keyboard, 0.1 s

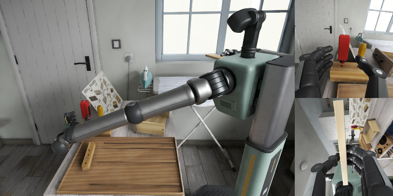R 521 346 1399, -91 0 -41, 1 100 -1, 8, tips 0 -15 144, 23 12 146, 0 11 146, -23 11 146. L -377 547 941, 5 -2 100, 100 0 -5, 58, tips 0 39 145, 23 -37 146, 0 -37 147, -23 -37 147. Base. Camera 725, -1 42 91, 100 2 0

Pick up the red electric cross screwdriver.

R> x8 L> f5 w6
